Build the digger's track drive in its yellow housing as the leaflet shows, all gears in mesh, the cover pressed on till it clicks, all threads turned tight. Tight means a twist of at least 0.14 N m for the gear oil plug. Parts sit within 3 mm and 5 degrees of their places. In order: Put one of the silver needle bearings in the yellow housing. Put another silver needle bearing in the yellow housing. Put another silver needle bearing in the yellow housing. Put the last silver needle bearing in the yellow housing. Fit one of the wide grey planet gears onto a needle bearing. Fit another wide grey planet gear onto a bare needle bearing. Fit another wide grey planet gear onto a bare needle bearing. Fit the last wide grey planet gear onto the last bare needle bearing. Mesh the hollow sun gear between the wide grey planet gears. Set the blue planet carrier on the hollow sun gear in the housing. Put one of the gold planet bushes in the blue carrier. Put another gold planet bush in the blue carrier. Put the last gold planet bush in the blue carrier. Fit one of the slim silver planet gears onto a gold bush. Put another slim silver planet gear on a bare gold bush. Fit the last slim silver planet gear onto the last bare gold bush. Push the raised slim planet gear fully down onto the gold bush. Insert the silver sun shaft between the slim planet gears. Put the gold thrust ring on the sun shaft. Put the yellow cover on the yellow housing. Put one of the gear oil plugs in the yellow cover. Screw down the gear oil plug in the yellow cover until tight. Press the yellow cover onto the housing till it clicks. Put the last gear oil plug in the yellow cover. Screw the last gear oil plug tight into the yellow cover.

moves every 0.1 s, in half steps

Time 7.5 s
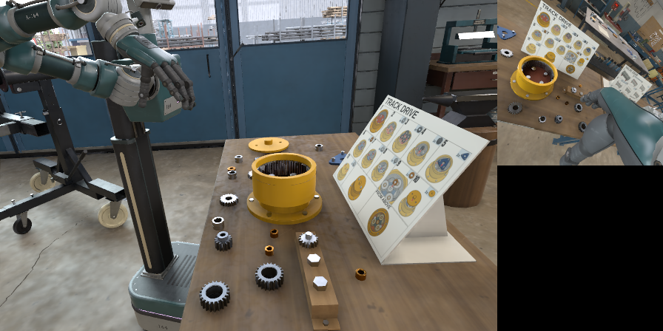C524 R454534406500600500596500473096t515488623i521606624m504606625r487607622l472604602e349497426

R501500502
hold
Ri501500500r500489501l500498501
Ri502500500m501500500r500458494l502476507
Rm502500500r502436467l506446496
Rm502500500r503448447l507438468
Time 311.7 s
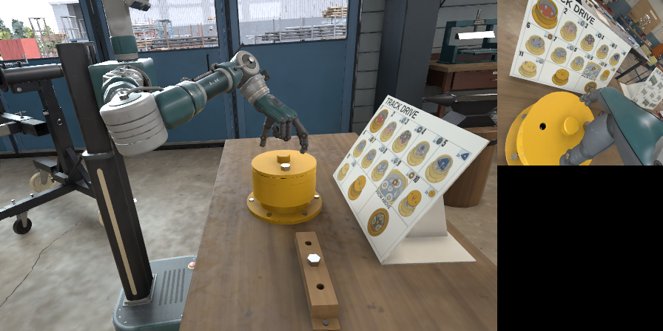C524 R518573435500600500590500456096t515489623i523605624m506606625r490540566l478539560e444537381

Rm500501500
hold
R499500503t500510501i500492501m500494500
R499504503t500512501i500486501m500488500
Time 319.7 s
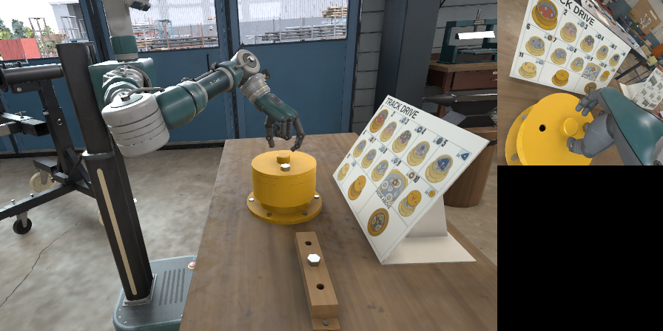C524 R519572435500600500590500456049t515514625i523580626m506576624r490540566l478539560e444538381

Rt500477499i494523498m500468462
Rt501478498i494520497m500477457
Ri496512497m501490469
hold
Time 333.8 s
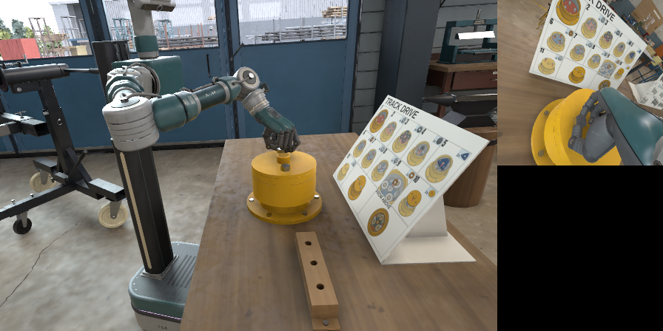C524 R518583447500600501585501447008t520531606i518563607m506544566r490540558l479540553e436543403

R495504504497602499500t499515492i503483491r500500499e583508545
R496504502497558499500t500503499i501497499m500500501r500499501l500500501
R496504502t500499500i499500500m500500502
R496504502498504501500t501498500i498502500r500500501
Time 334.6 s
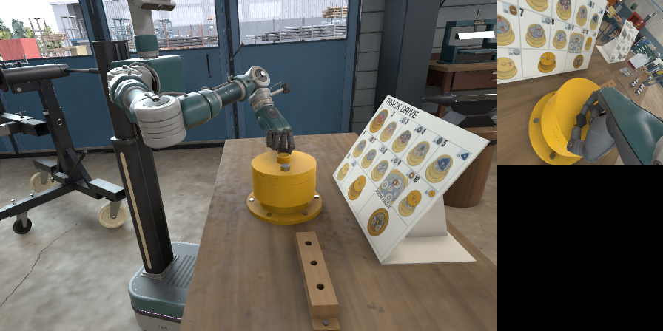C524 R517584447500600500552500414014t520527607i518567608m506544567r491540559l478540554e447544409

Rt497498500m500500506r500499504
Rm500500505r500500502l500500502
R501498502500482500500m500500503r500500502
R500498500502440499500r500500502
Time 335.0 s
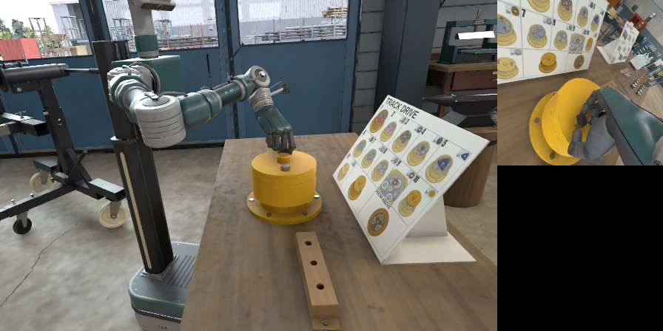C524 R518584448500600500556500417017t517525607i517569608m506544573r491540563l478540556e446544408

R499500498502404499500m500500501l500500502e415484454
R499500498502388499500r499501502l501499503
R501498502502386499500
R503498503502392499500e433490477
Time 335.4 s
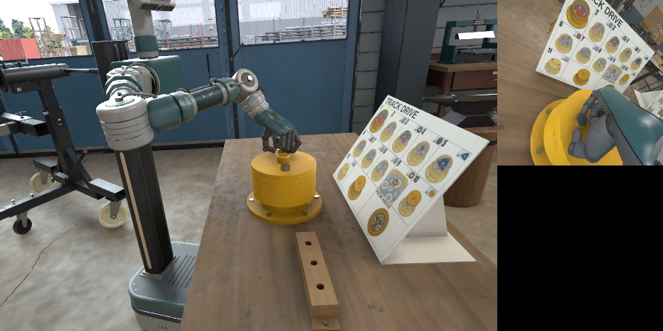C524 R518584447499600500597501476017t517525607i517569608m506544574r490540565l479539559e429541400

R503496503502400499500r500500501
R502496504504404498500
R502496504504408498500
R502496504504408498500t500505500i500495500e512502503
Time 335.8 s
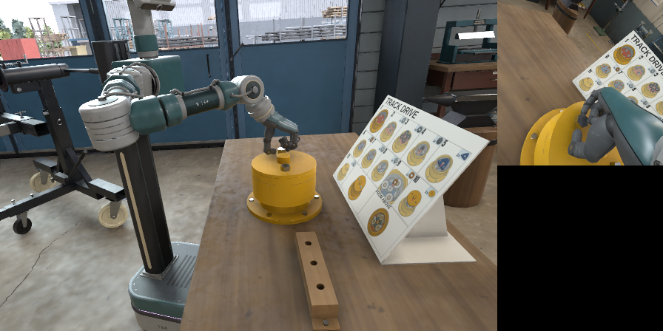C524 R518584447499600500590501543017t517525607i517569608m506544574r490540566l479539559e424541399

R500496504504406498500
R500494504503408497500i500495500
R500496504501436497500t500502500i500500499
R500498504500476500500i500501500
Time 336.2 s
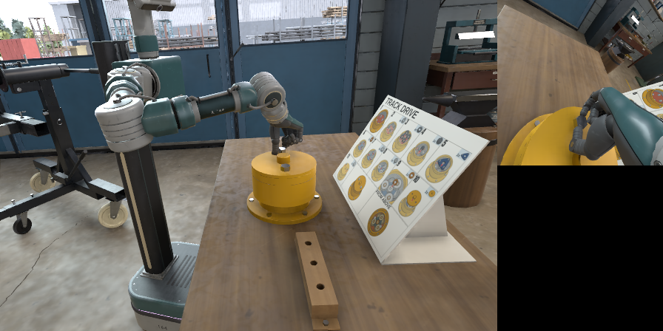C524 R519584447500600501551499586010t518529607i517565608m506544574r490540566l479539559e431542401

R496500502498528501500t500506496i501491496m500500499r500500499l500500499
R497502499498570501500t501516492i503482491m500500497r500500497l500500497
R496502500498592501500t503525485i506475483
R496502500498594501500i506475483m500500497r500500497
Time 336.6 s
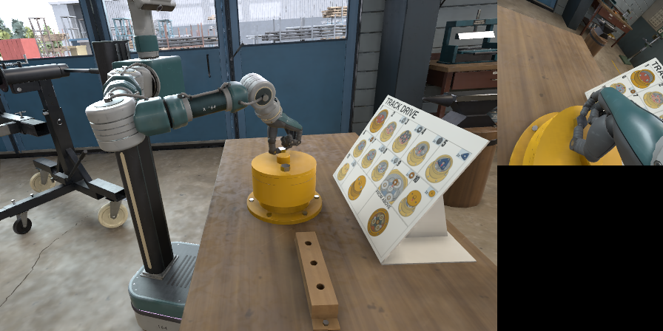C524 R519584447500600500580500561008t518531606i518564607m506544572r490540564l479539557e426541399

R496502500498592501500t503526484i506473482m500500497r500500497l501501498
R496504500497594499500t503526484m500500497l501501498
R496504500497598499500m500500497r500500497l501501498
R496504502497602499500i506472481m500500497r500500497l500500498
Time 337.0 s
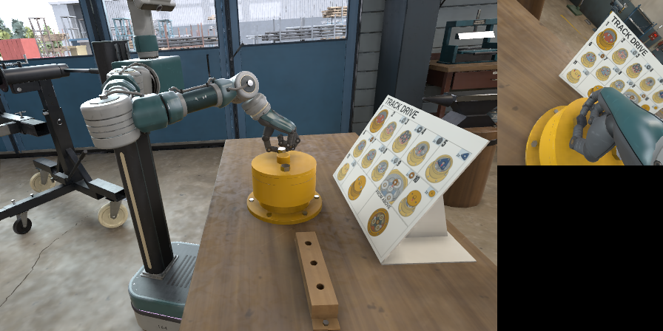C524 R518583447500600500600500499007t519532606i518564608m506544568r490540561l479540555e426540399

R496504502498610501500
R496504502498616501500m500500497r500501497l500500498
R496504502498618501500e594510544
R496504502497594499500
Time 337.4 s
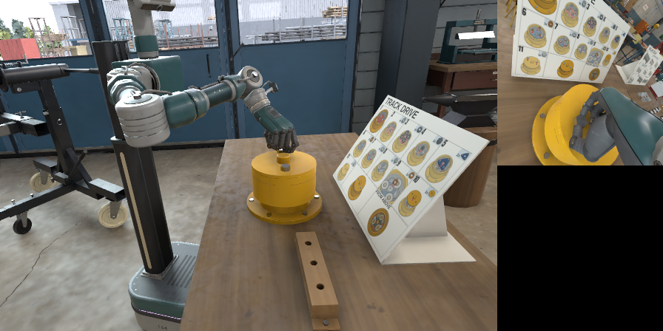C524 R518584448500600501569501428007t519532606i518564608m506544565r490540558l479540553e442542406

R496504502496550500500m500501498r500501499l500501499
hold
hold
R500504500t501520489i505477486r500501499
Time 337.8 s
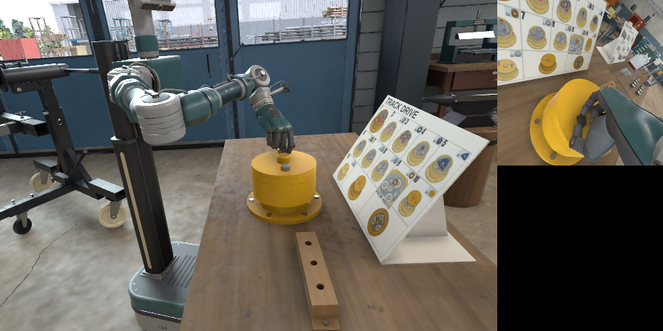C524 R518584448501600500552499415008t519532606i518564608m506545563r490541557l478541552e447542409

R502504499501492502500t500507497i501491497r499500500
R502504499501454502500t500499500i500501500m500500501r500499500
R502506499501414502500t500499500i500502500e424488457
R502504499500390500500t500499500i500503500
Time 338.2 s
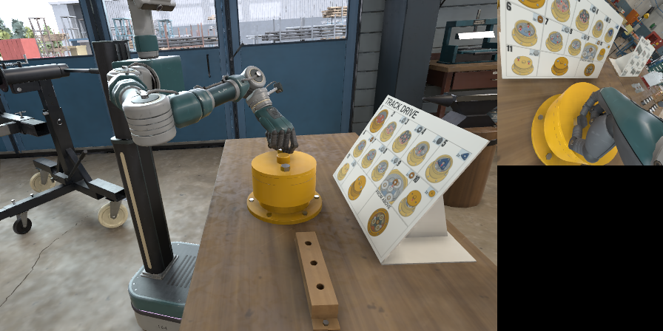C524 R518584448499600500575501434010t520530606i518565608m506545563r490541557l478541552e440541405

R500500500502386499500t500498500i500503500
R500498500502392499500t499496501i500505500e424490472
R500496500501400497500t499495501
R501496502503404497500t499497500i500502500
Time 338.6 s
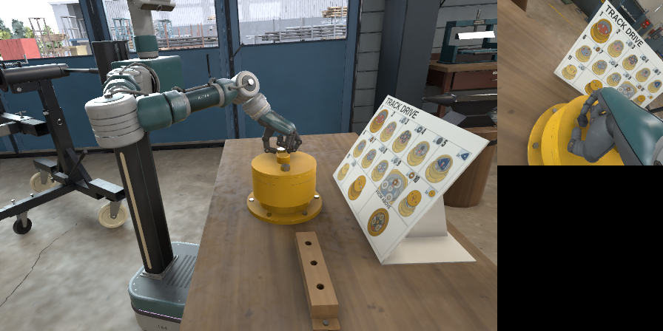C524 R518584447499600499600501505016t519526607i518570608m506545564r490541557l478541552e426539399

R502496504504406498500t499499499m500499504r500500502l501498502e485498496
R502494504504408498500t499504499i500497500m500499511r500500509l501498508
R502494504501406497500t499506500i500495500m500499510
R500498504502404499500t499505500i500495500
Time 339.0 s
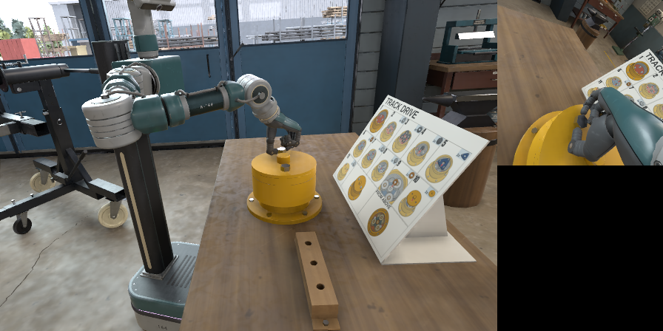C524 R519584447500600500576501565013t518528606i518568608m506543573r491540564l479539558e426540399

R500498504504422498500i500495500
R500498504502458499500t500502498i501495498
R497498503500508500500t501513493i503486492m500500497r500500498l500500498
R498500501498556501500t502523487i505478485r500500497e466484487
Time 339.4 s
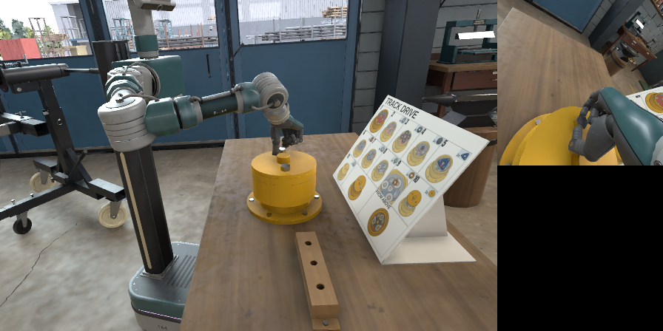C524 R519584448500600501553500585010t518529606i518563608m506543574r490541565l479539559e431542401

R497500499498586501500t502524486i504478485m500500497l501500497
R497500499498594501500t501522488i504479487m500500497r500500497
R496502502497594499500t500524487i505477486m500500497r500500497l501500498
R496502502497592499500t500527483i505474482m500500497l500500498
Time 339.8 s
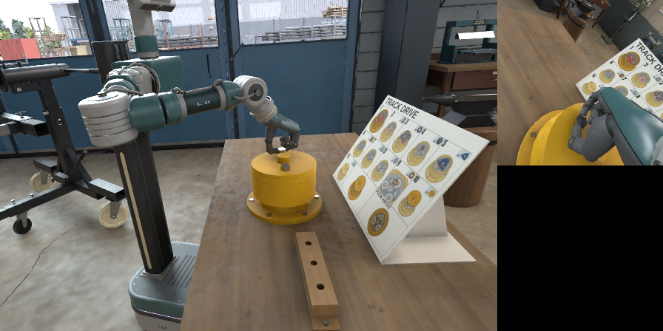C524 R519584447500600500592500538008t521531606i518564608m506543569r491540561l480539556e424538398

R498502501498592501500m500500497r499500497l500500498
R498504501498596501500t500527482i506473480m500500497l500500498
R499504503498604501500m500500497r500501497l500500498
R499504503498612501500
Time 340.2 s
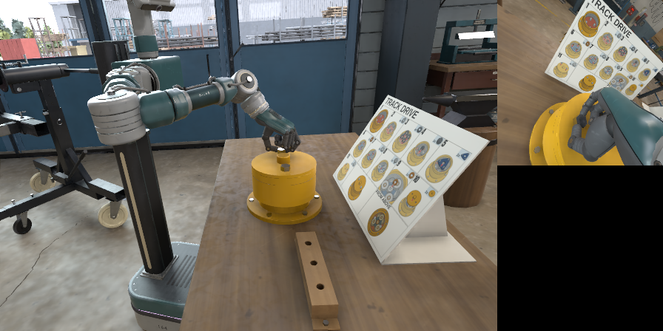C524 R518584447500600501596500471007t521531607i518564608m506544566r490540559l479539554e430538400

R500504504498616501500m500501498r500501498l500501498
R500502504496610500500t499521488i504478487l500501499
R500502504496572500500t499508497i501491497m500500501r499500500l500500501
R499502503498530501500t500499500i500501500m500499501r500499501
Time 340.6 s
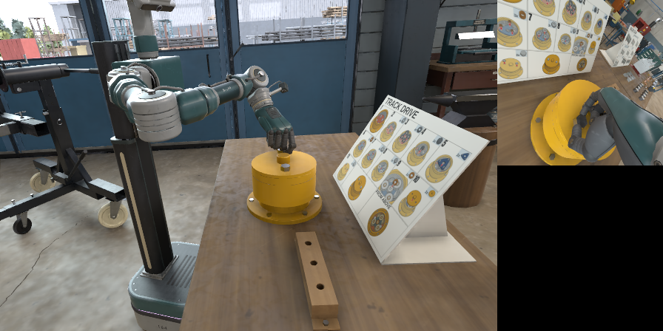C524 R518584448501600500554499416008t520531607i518564608m506544564r490541557l478540552e447541408

hold
Rt501498500i500502500
Rt501497501i500503500
Rt499495500i499505500m500500502r500500501
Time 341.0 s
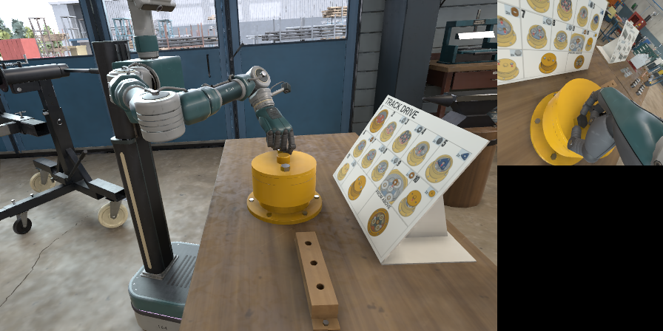C524 R518584448500600500552500415011t521529607i518566608m506543565r490540558l478540553e447541409

Rt497495500i499504500m500500505r500500503l500500503
Rt497497499m500500506r500499504
Rm500500506l500500503
R499498503500492500500m500500504r500500502l500500503
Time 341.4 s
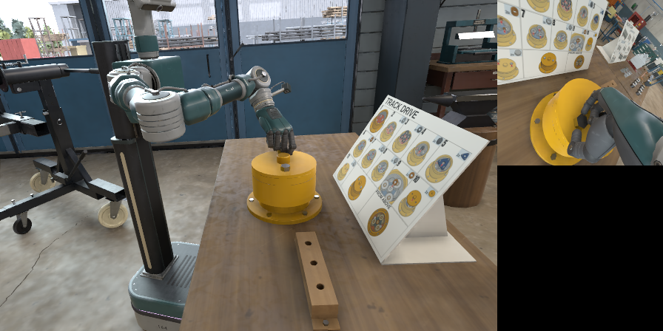C524 R518584448500600500552500415017t518524607i517570608m506543571r490539562l478540556e447541409

R501500502500454500500t499501500m500500503r500500502
R502500499500414500500i500499499r500500502
R499500498500390500500r500500502l501500501e406490454
R497498499502386499500r500500502l501500501
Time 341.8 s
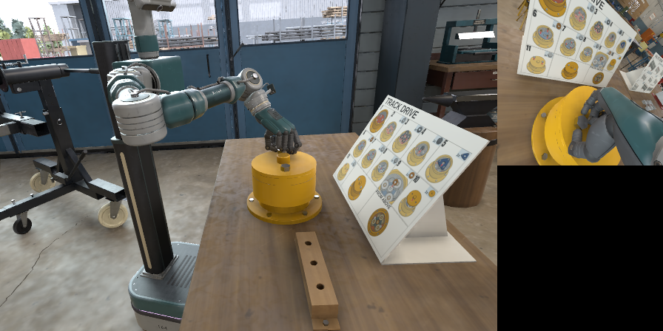C524 R518585447499600500587500451016t517525606i517569607m506543574r490539564l478539559e436540402

R499498503502392499500e424486472
R502498504502400499500r500501501
R502496504504404498500
R499496503504408498500
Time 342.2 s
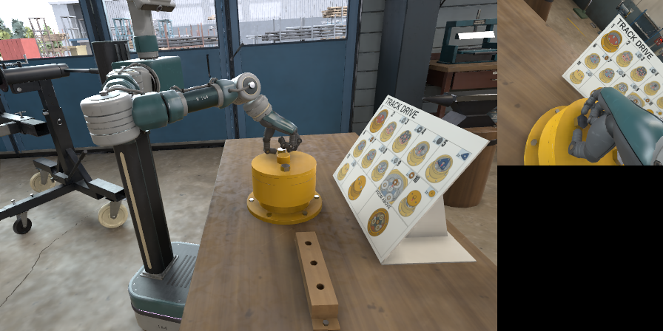C524 R519584447499600499598501522016t517525607i517569607m506543574r490540565l479539559e424538399

R499496503504410498500t500502500i500498501e503502501
R500496504502408499500t500505500i500495501
R501496506502406499500e541524515
R500498504502422499500i501494500
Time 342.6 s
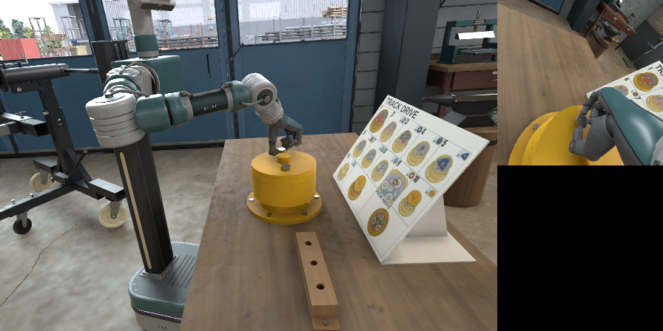C524 R519584447500600500565501576011t517528607i517565608m506543574r490540566l479539559e429540400

R499498503502456499500t500501499i501496498
R499498503500502500500t502512494i503487492m500500498r500500498l500500498
R498500501498552501500t502523487i505479485m500500497r500500497
R497500499498584501500t503525486i505478484m500500497l501500497
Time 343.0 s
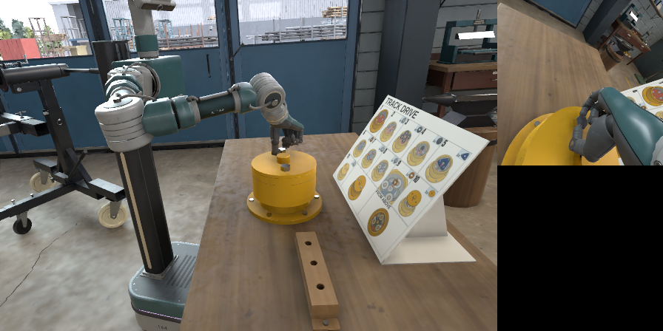C524 R519584447500600500562500578008t518530606i518563607m506543572r490540564l479540558e429541400

R497502499497594499500t501521488i504479487m500500497r500500497
R497502499497592499500t501518491i504481490m500500497r500500497l501501498
R497502499499592498500t501522487i505478486m500500497l500500498e489486496
R497504499500594500500t501525485i505476484m500500497r499500497l500500498
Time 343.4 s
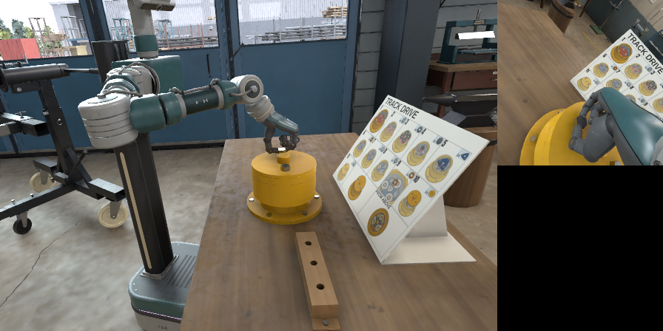C524 R519584447500600500597500525008t519530606i518563608m506543569r491540561l479540555e424539398

R498504501498596501500t501527483i506474481m500500497l500500498
R498504501498602501500m500500497r500501497l500501498
R497504503498612501500m500500497l500501498
R497504503498616501500r500501498l500501498e592504541
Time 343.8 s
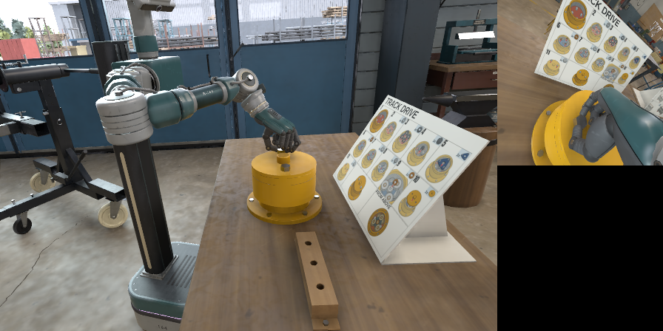C524 R518584448500600501589500454007t519531607i518563608m507543565r490541558l479541553e434539402

R497504503496612502500t501522487i504477486m500501499
R497502503496576502500t500509496i501490496m500500501r499500500l500500501
R499502503496532502500t501500500i500501500r500500501
Rt501499500
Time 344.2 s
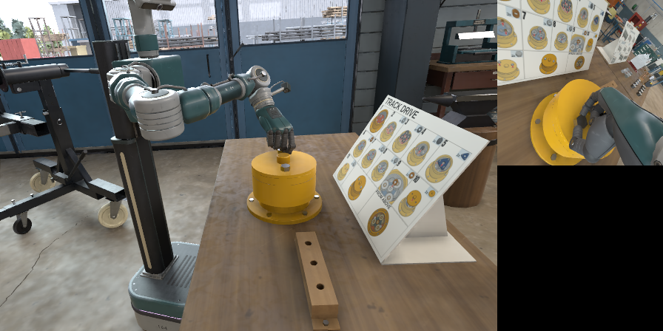C524 R518584448501600500552500415008t518530607i518563608m507543565r490541557l478541553e447540409

Rt500498500i500502500
Rt500497500i500503500
R499502503t499495501i499505500m500500501r500499501l500499501
R499500503500500500500t499494501m500500505r500500502l500500502
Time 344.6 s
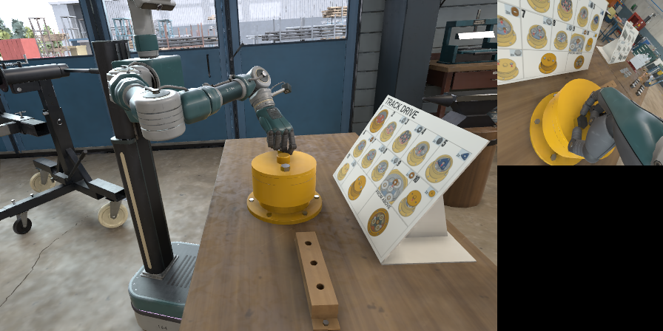C524 R518585448500600500552500415013t519527607i518567608m507543565r490541558l478541553e448540409

Rt498497500m500500506r500500502l500500502
Rm500500506r500501504l500500502
R497498503500496500500t499501499m500500504r500500504
R498500501500460500500m500500503l501498503
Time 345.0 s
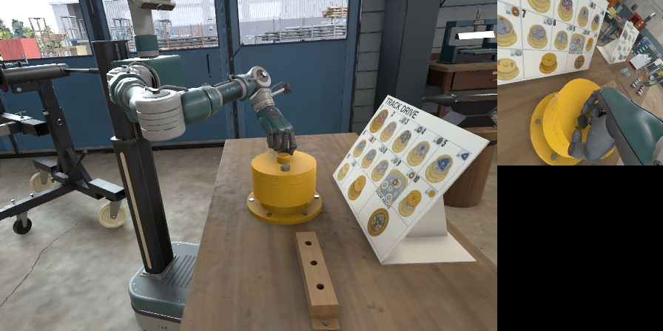C524 R518585448500600500553500415017t517524607i517569608m506543572r490541562l478540556e447540409

R500500500500416500500r500500502l501498503e428490460
R498500496503390501500r500500502l501499503
R497498499503384501500
R501496502502392499500r500500502e424490472
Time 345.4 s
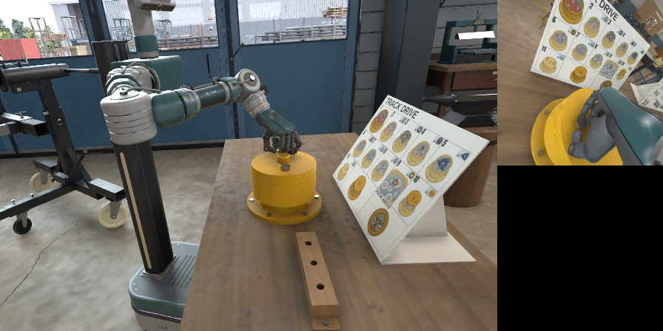C524 R518585447499600500595501468017t517524607i517569608m506543574r490541565l479539559e431539401

R502496504501400497500r500499501l500500501
R502496504503406497500e462488488
R499498503504408498500
R501496502504412498500t500501500i500498500
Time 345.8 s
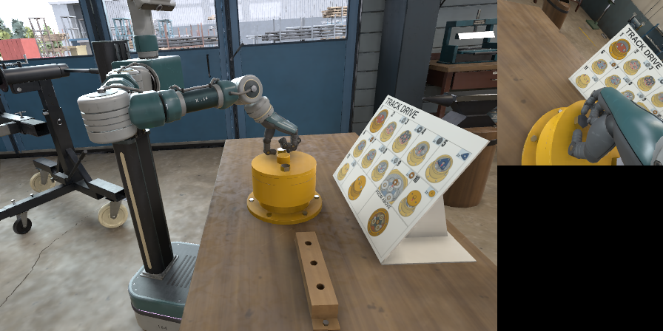C524 R518585447499600499594501535017t517524607i517569608m506543574r490540566l479539560e424537398

R500496504504410498500t501505500i501495500
R501496506502408499500i501495500
R500496504502416499500i501495500e545532518
R500496504502448499500t500502500i500494500
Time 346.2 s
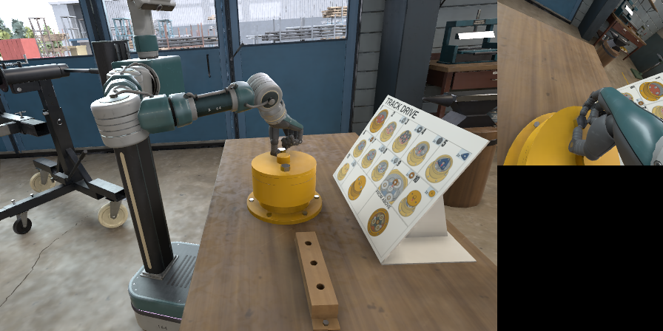C524 R519584447500600500556500583010t518528607i518564608m506543574r490540566l479539560e430541401

R497500503500492500500t500504498i501493497l500500499
R498500501497544499500t500515492i503485490m500500497r500500497l500500498
R497502499498580501500t502523487i505479485l501500497
R497502497498592501500t503525486i505477483m500500497r500500497
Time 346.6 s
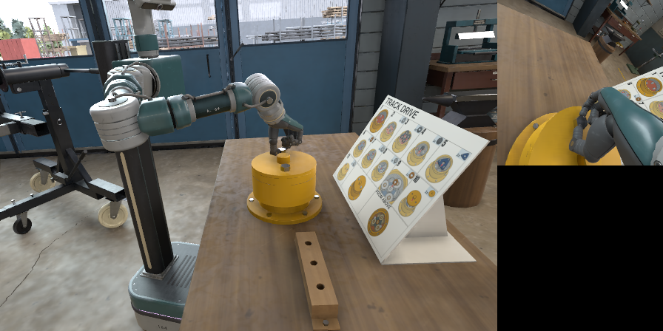C524 R519584448500600500572500570008t518530606i518563608m507543572r490540564l479539558e427541400

R497502499498590501500t503525485i505476482m500500497r500500497l501501497
R497502499497590499500m500500497r500500497e489480496
R497504499499592498500m500500497r500500497l500500498
R496504502499594498500m500500497r500500497l500500498
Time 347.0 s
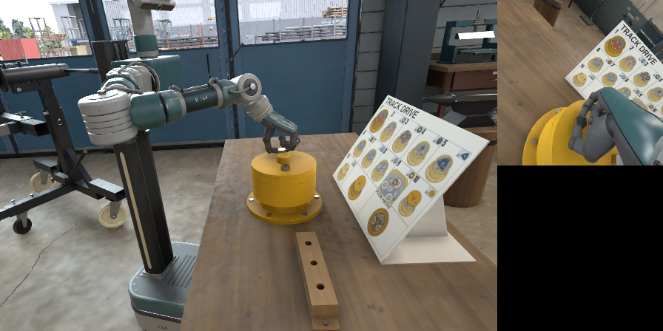C524 R519584447500600500599500513008t520530606i518563608m507543568r491540561l479540555e424538399

R496504502498600501500
R497504503498608501500t500523486i505476483m500500497r500501498l500501498e570500524
R497504503498616501500
R498504505497618499500
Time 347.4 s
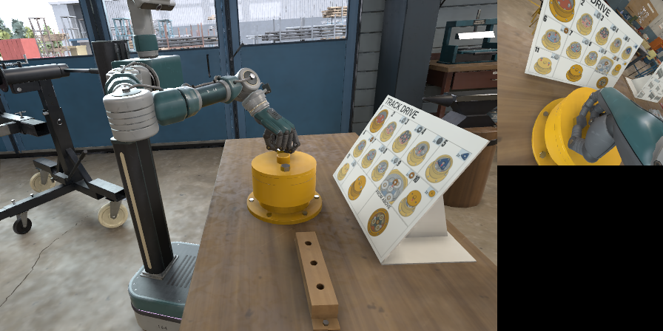C524 R518584448500600501581501442007t520531606i518563608m507543565r491540558l479540553e437538403

R498502505496588500500t499522487i505477484m500501498r499501498l500501499e578508542
R499502503496542502500
R499502503498512501500t500520488i505478484r499501499l500501499
Rm500501499r500502499l500501499
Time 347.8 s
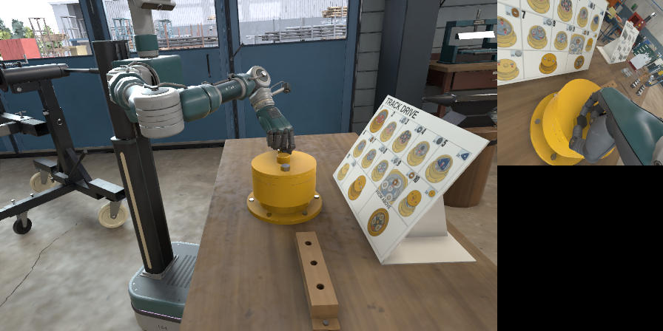C524 R518584448501600500552500415008t519531606i518563608m507544563r490541556l478541552e447539409

Ri505479485
Rt500519490i504480486
Rt500509496i502489494r499500500
Rt500499500i500499500m500499500r500499500
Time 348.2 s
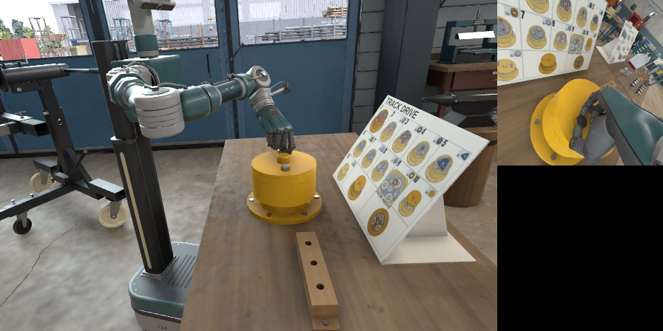C524 R518584448501600500552499414008t519531606i518563608m507545562r490543556l478542551e447539409

R499504503i499501500
Rt500498500i500502500
Rt500498500i500503500
Rt500496501i500504500
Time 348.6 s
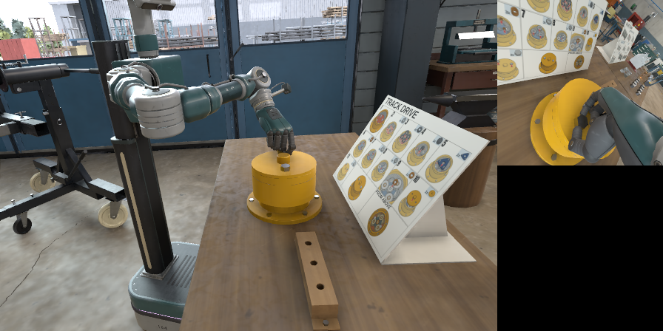C524 R518585448501600500552500415011t519528606i518565608m507544562r490542556l478542551e447539409

Rt499494500i499505500m500499505r500499504l501498503
Rt498497500m500499508r500499503l500499503
Ri500501499m500500509r500499507l501498506
Rm500500506l500499503
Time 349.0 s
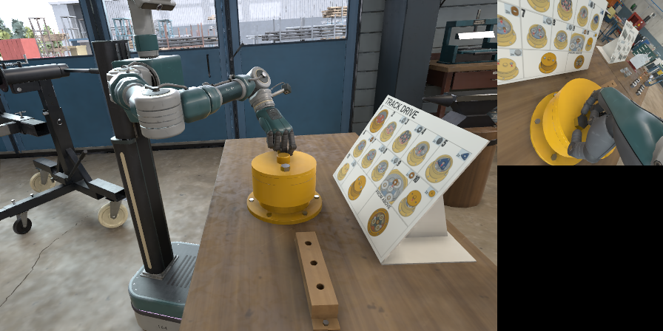C524 R518585448500600500552500415017t517524607i517570608m507543570r490541560l478540554e447539409

R499498503501472502500m500500504r500500503
R500500500501428502500r500500502l500500502
R498498496502396499500r500500502e407492453
R499498498502384499500
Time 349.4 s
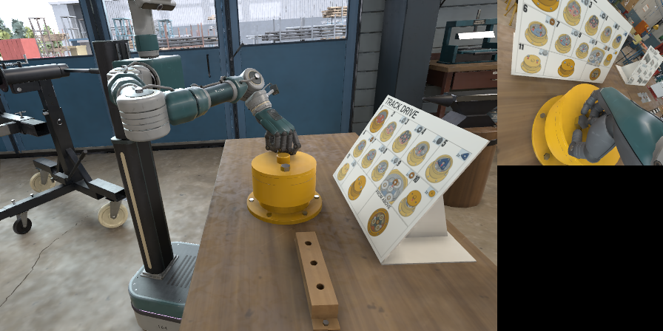C524 R518585448499600500583501444017t517524607i517569608m507543574r490540564l478540558e437538403

R501496502502388499500r500500502l500500502
R502498504502398499500e438488479
R502498504504404498500m500501501
R501496502504408498500
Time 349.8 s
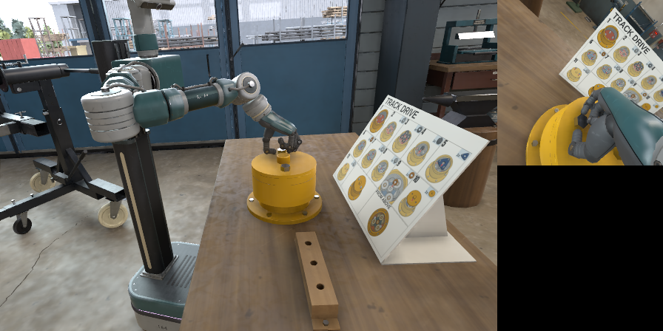C524 R518585447499600499599501515017t517525607i517569608m507543574r490540566l478540559e425536399

R501496502504410498500
R500496504503412497500t500505500i500495500
R501496506504410498500
R500496504502410499500i500495500
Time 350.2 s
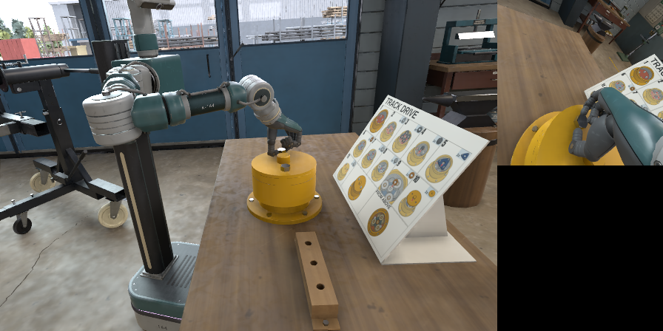C524 R519585447500600500571500570012t517528607i517566608m507544575r490540566l478540560e427538399

R500496504502438499500t501502500i501495500
Rt500500499i500497499
R496500502500528500500t500512494i502488493m500500497r500500498l501500498
R497502499498572501500t502522487i505479486r500500497
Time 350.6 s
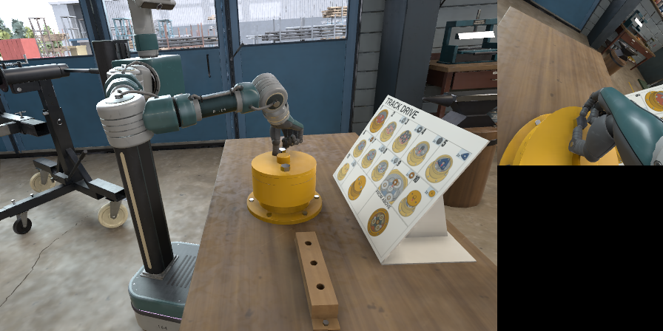C524 R519585448500600501556500583009t518529606i518562607m507544574r490540566l478540559e430540400

R497500499497592499500t503525486i505478485m500500497l501500497
R497500499497592499500m500500497r500500497
R497502499498590501500t502525485i505476483m500500497r500500497l500500498
R498502501498590501500m500500497l500500498
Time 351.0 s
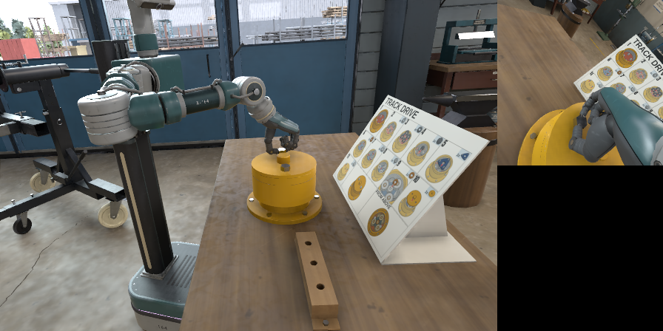C524 R519584447500600500594500533008t519530607i518563607m507544570r490540562l479540556e424537398

R496504502497592499500m500500497r500500497l500500498e517494504
R496504502497598499500
R497504503498608501500m500500497r500500497l500501498
R497504503498614501500
